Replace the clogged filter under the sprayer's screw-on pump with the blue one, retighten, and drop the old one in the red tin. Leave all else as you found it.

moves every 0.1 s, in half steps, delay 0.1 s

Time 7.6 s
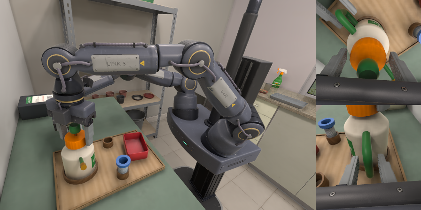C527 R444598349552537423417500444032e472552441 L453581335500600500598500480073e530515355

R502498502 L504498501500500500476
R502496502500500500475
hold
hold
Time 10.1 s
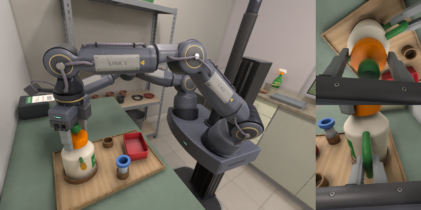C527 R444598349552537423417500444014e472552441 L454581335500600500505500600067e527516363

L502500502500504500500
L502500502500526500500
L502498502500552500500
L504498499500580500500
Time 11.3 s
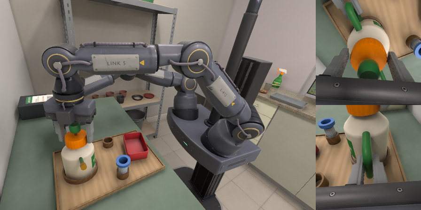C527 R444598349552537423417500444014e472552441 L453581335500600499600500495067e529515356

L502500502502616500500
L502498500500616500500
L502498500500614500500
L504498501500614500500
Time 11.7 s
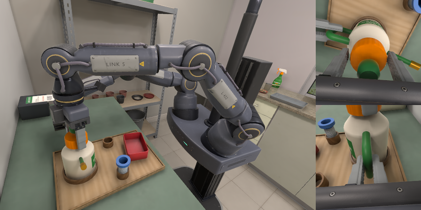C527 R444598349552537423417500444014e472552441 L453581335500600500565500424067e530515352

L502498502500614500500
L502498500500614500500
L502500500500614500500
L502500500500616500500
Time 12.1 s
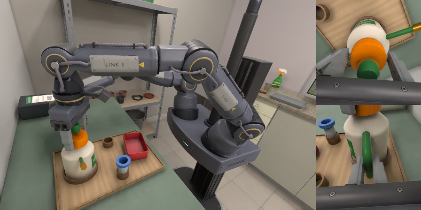C527 R444598349552537423417500444014e472552441 L453581335500600500489500401067e531515348

L504498499500614500500
L502498502500616500500
L504498501500614500500
L502500502500614500500
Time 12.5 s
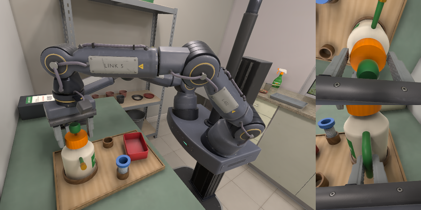C527 R444598349552537423417500444014e472552441 L453581335500600500420500441067e531516345

L502498500500612500500
L502500500500614500500
L502498502500614500500
L504500501500614500500
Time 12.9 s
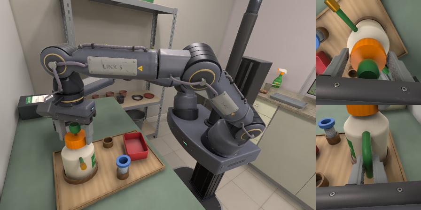C527 R444598349552537423417500444014e472552441 L453581335500600500402500518067e532517342

L502498500500612500500
L502498500500594500500
L502498500502570500500
L504498501502540500500
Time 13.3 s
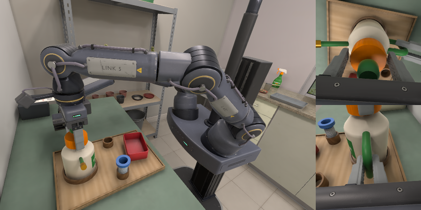C527 R444598349552537423417500444014e472552441 L453581335500600500442501582067e532519339

hold
hold
L502498500500498502484
hold
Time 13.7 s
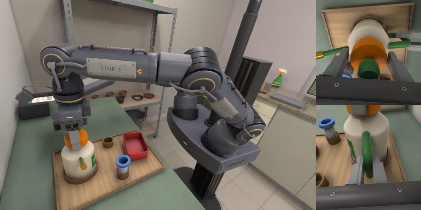C527 R444598349552537423417500444014e472552441 L454581335501600500458500591067e532519338

L502500500500500500500
L502500502
hold
hold
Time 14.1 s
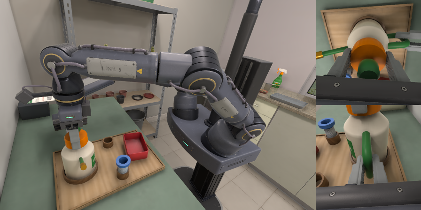C527 R444598349552537423417500444014e472552441 L453581335500600501457499591058e532519338

L502500500500496500493
L502500500500474500504
L502500500498448500500
L502500500498420498500
L502500500500400498500
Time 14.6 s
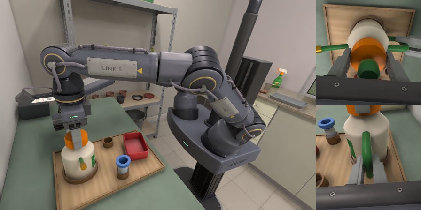C527 R444598349552537423417500444014e472552441 L453581335500600500442499581058e532518339

L504500501500388500500
L504500501500384500500
L502500502500386498500
L502500502500386498500
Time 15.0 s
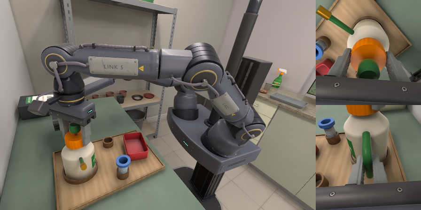C527 R444598349552537423417500444014e472552441 L453580335499600500402499518058e532517341

L504500501500386500500e491496524
L504500501500386500500
L502500500500386500500
L502500500502386500500
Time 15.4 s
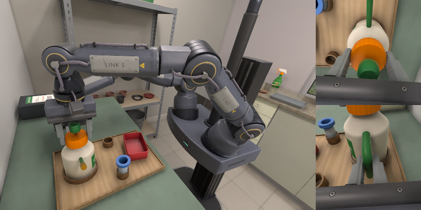C527 R444598349552537423417500444014e472552441 L453580335499600500420499440058e532515346

L502500500502386500500
L502500502500386500500
L502500502500384500500
L502500500502386500500
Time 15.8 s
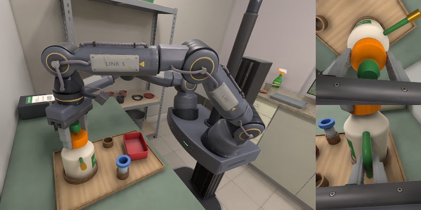C527 R444598349552537423417500444014e472552441 L453580335500600499489499401058e531515349

L502500500502386500500
L502500500500386500500
L502500502500386500500
L502500500500384502500
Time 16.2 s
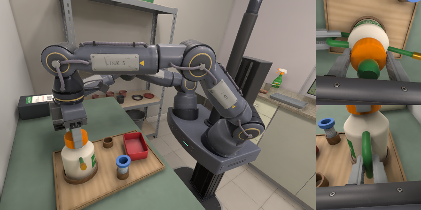C527 R444598349552537423417500444014e472552441 L453580335500600500565499424058e530515353

L502500500500384502500
L502500500500386502500
L502500500500386500500
L502500500500384500500
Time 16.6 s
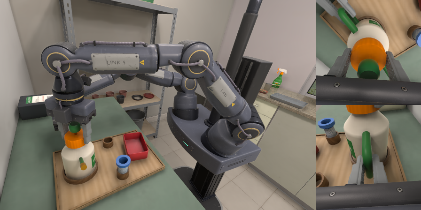C527 R444598349552537423417500444014e472552441 L453580335500600500600500496058e529515356

L502500500500384502500
L502500500498388502500
L502500500498384500500
L502500500498386500500
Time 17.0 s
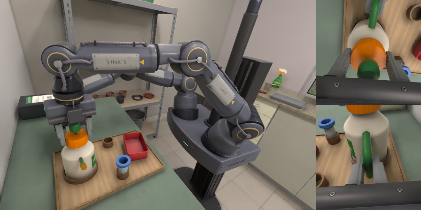C527 R444598349552537423417500444014e472552441 L453580335500600500571500570058e528515359

L502500500498404500500
L504500499498428500500
L504500499498460500500
hold
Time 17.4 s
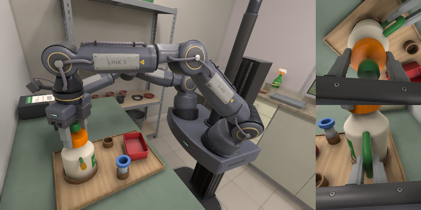C527 R444598349552537423417500444014e472552441 L453580335500600500511500599058e527516362

hold
hold
L502500500500500500510
L502500500500500500509
hold
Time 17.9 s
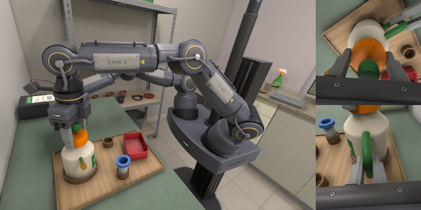C527 R444598349552537423417500444014e472552441 L453580335500600501504499600058e527516362

hold
hold
hold
L504498501498514500500
L504498501500538500500
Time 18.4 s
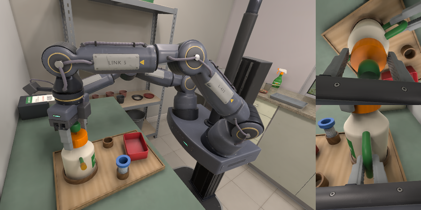C527 R444598349552537423417500444014e472552441 L453580335500600500504500600067e527516362

L502498500500568500500
L502498498500592500500
L502498500500608500500
L504500499500612500500
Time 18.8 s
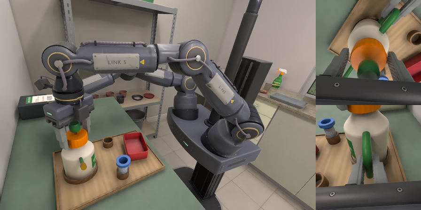C527 R444598349552537423417500444014e472552441 L453580335500600500547500588067e528516360

L502500500500616500500
L502498502500616500500
L502498500500614500500e500504488
L504498501502614500500
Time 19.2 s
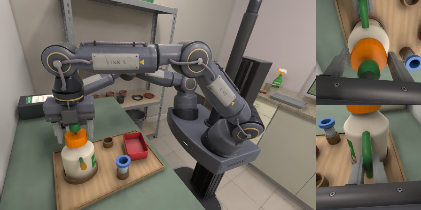C527 R444598349552537423417500444014e472552441 L453580335500600500596500526067e529515357

L502500502502614500500
L502498500500612500500
L502500500500614500500
L502498502500616500500
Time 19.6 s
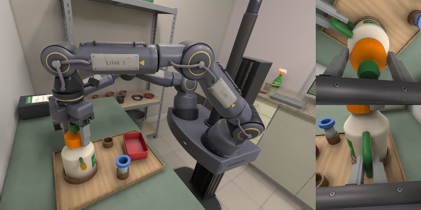C527 R444598349552537423417500444014e472552441 L453580335500600500585500448067e530515354

L504498499500616500500
L504498499500614500500
L502500502500616500500
L502500502500616500500
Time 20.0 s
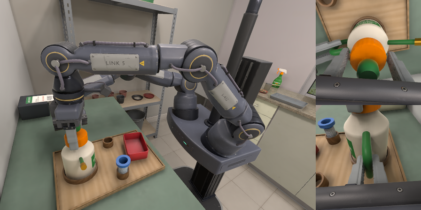C527 R444598349552537423417500444014e472552441 L454580335500600500520500402067e531515350

L502498502500614500500
L502498500500614500500
L502498500500614500500
L504498499500614500500
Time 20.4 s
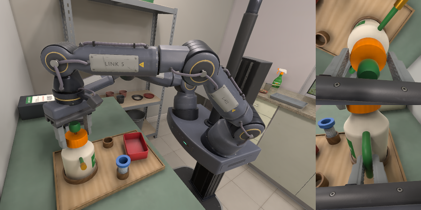C527 R444598349552537423417500444014e472552441 L453580335500600500441500419067e531516347

L504500499500614500500
L502500502500614500500
L502498502500614500500
L502498500500612500500
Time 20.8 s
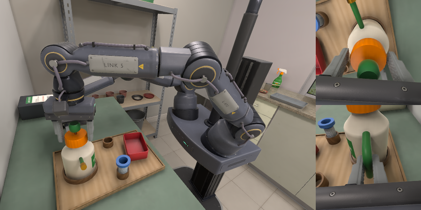C527 R444598349552537423417500444014e472552441 L453580335500600500401500489067e532516343

L502498500500612500500
L502500502500616500500
L502500502500604500500
L502500502500584500500
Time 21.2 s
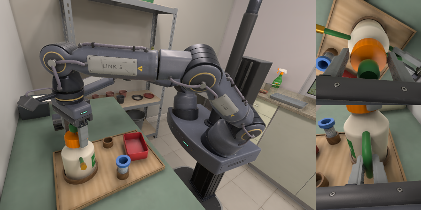C527 R444598349552537423417500444014e472552441 L453580335500600500423500564067e532518340

L504498499500554500500
L504498501500528500500
hold
hold
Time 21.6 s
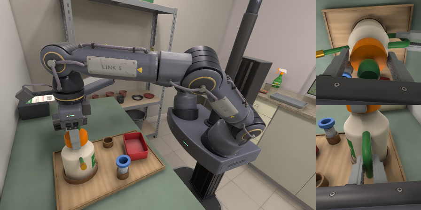C527 R444598349552537423417500444014e472552441 L454580335500600500458500591067e532519339

L502498500500498500484
hold
hold
hold
hold
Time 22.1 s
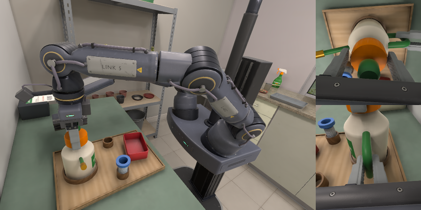C527 R444598349552537423417500444014e472552441 L454580335500600500457500590064e532519339

hold
L502498500500486500500
L502498500500462500500
L502498500500434500504
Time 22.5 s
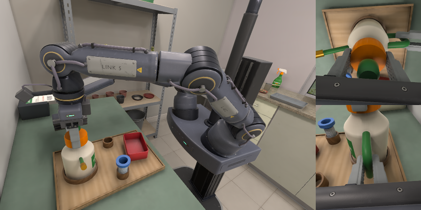C527 R444598349552537423417500444014e472552441 L453580335500600500454500589058e532519339

L502498500500408500500
L502498500500392500500
L502498500500384500500
L502498502498388500500
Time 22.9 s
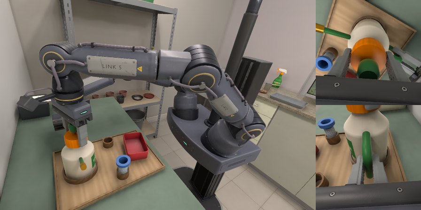C527 R444598349552537423417500444014e472552441 L453580335500600500411500547058e532518341

L502498502498384500500
L502498500500386500500
L502498500500388500500
L502498500498386500500
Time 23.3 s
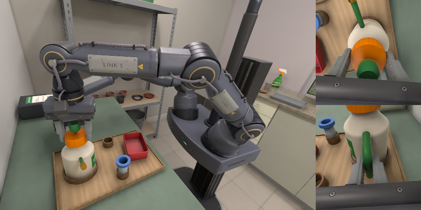C527 R444598349552537423417500444014e472552441 L453580335500600500405500467058e532517344

L504498499498386500500
L504498499500386500500e493498523
L504498499500388500500
L502498502498384500500
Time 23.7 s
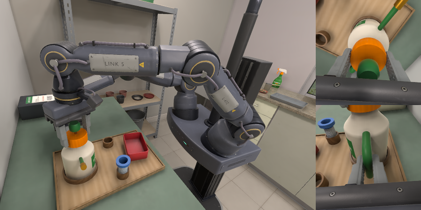C527 R444598349552538423417500444014e472552441 L453579335500600501459500409058e531515347

L502498500500386500500
L502498500500384500500
L502498500500384500500
L502498502500388500500
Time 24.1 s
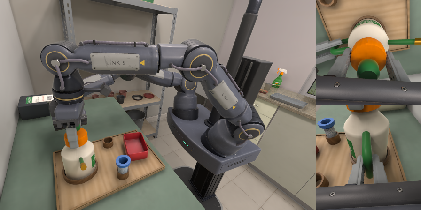C527 R444598349552537423417500444014e472552441 L453579335500600500540500408058e531515351

L504498499500386500500
L504498499500384500500
L502498500500384500500
L502498502500384500500
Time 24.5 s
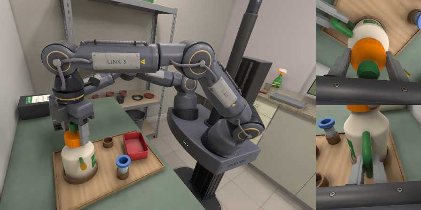C527 R444598349552537423417500444014e472552441 L453579335500600500594500466058e530514355

L502498502500386500500
L504498501500386500500
L502498500500386500500
L502498500500386500500
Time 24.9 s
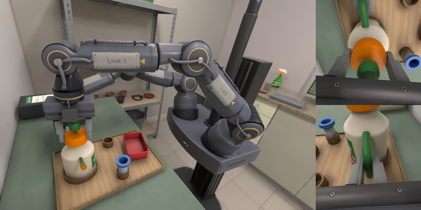C527 R444598349552537423417500444014e472552441 L453579335500600500589500546058e529515358

L502498500500386500500
L504498501500396500500
L504498501500418500500
L502498500500446500500
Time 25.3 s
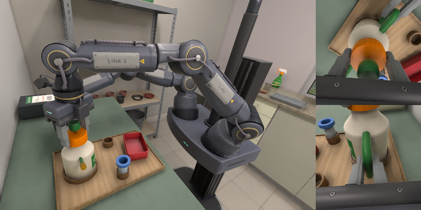C527 R444598349552537423417500444014e472552441 L453579335500600500529500596058e528516361

L502498500500472500500
hold
hold
L502500500500500500510
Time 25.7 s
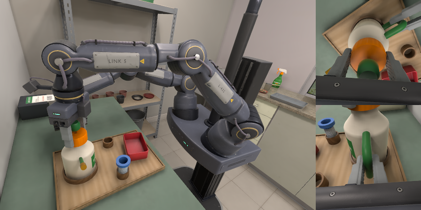C527 R444598349552537423417500444014e472552441 L453579335500600500505500600058e527516362

L502500500500500500509
hold
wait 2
L504498501
L504498501500504500500
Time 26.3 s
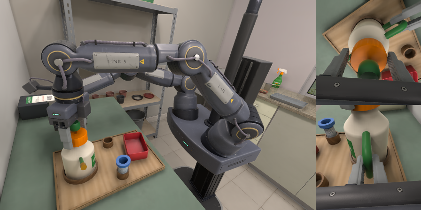C527 R444598349552537423417500444014e472552441 L453579335500600500505500600067e527516362

L502498502500526500500
L502498500500552500500
L502498500500580500500
L504498499500600502500
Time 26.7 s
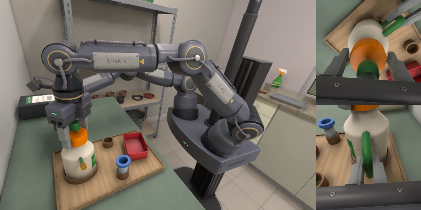C527 R444598349552537423417500444014e472552441 L453579335501600500523500597067e528516361

L504498499500612500500
L504498499500616500500
L502498502500614500500
L502498502500612500500
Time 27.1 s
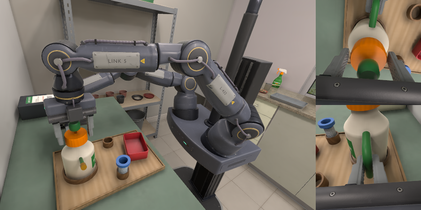C527 R444598349552537423417500444014e472552441 L453579335500600500584500554067e529515358

L502500500500616500500
L502500500500614500500
L504500499500616500500
L504498499500616500500
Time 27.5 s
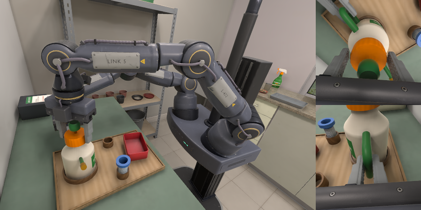C527 R444598349552537423417500444014e472552441 L453579335500600500597500476067e530514354

L502498500500616500500
L502498502500614500500e497506490
L502498502500614500500
L502498502500614500500
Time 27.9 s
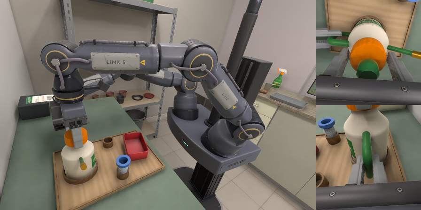C527 R444598349552537423417500444014e472552441 L453579335500600500548500412067e531514351

L502500500500612500500
L504500499500614500500
L504498501500616500500
L504498501500616500500
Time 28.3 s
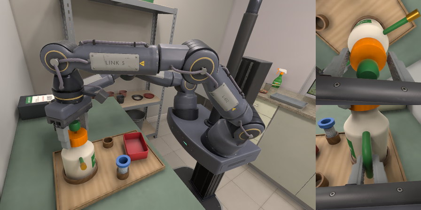C527 R444598349552537423417500444014e472552441 L453579335500600500470500405067e531515348

L502498500500614500500
L502498500500614500500
L502500500500612500500
L502500502500614500500
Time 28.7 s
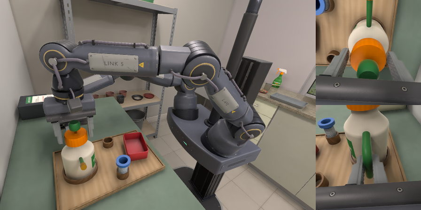C527 R444598349552537423417500444014e472552441 L454579335500600500409500458067e532516345

L502500502500616500500
L502498502500614502500
L502498502500614502500
L504498499500610500500
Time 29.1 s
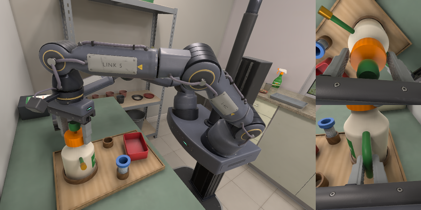C527 R444598349552537423417500444014e472552441 L453579335500600500408500538067e532517342

L502500500500594500500
L502500500500570500500
L502498502500538500500
L502498502500514500500
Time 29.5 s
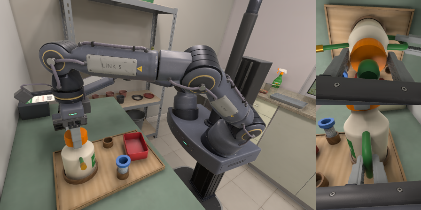C527 R444598349552537423417500444014e472552441 L453579335500600500452500588067e532518339

hold
L502498500500500502484
hold
L504498499500500500500
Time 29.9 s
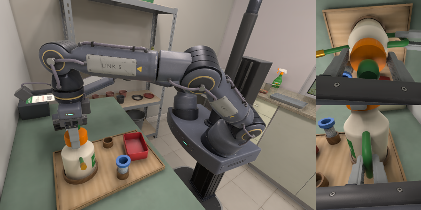C527 R444598349552537423417500444014e472552441 L453579335500600500457500591067e532518339

hold
L504500501
hold
L504500501500496500500
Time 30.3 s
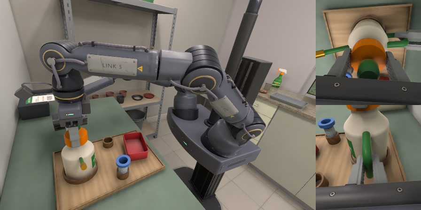C527 R444598349552537423417500444014e472552441 L453579335500600500457500591058e532518339

L504500501500476500504
L502500502500448500500
L502500502500420498500
L502500502500400500500
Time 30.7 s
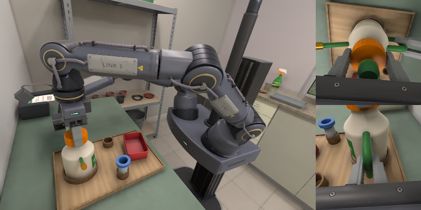C527 R444598349552537423417500444014e472552441 L453579335500600500436500577058e532518340

L504500501500390500500
L502500502500388500500
L502500502500388500500
L502500502500388500500
